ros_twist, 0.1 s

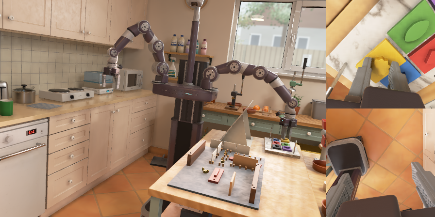R 322 -432 263, 0 0 -100, 0 -100 0, 94. L 29 713 66, 0 0 -100, 63 -78 0, 29. Base. Camera 1966 593 486, -92 -35 -18, -37 92 10

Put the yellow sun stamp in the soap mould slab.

right_twist: {linear: {x: 0.000, y: 0.000, z: 0.000}, angular: {x: 0.00, y: 0.00, z: 0.00}}
right_gripper: {position: 0.094}
left_twist: {linear: {x: 0.001, y: 0.001, z: -0.032}, angular: {x: 0.00, y: 0.00, z: 0.00}}
left_gripper: {position: 0.000}
cmd_vel: {linear: {x: 0.000, y: 0.000}, angular: {z: 0.00}}
